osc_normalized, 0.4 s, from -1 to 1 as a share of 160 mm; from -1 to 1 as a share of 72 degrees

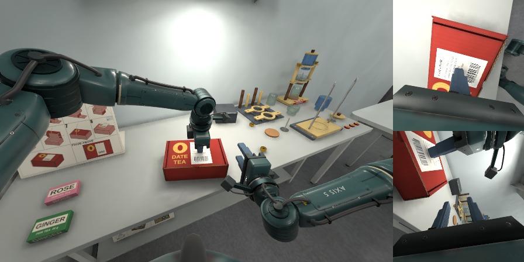R 440 -150 139, 99 7 -14, 14 1 99, 40. L 507 -22 92, 15 0 -99, -99 -6 -15, 0. Base. Camera 116 -2 470, 80 -1 -60, -2 -100 0

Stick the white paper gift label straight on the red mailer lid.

[0.000, 0.000, 0.000, 0.000, 0.000, 0.000, 0.27, -0.002, 0.004, -0.056, 0.000, 0.000, 0.000, 1.00, 0.000, 0.000, 0.000]
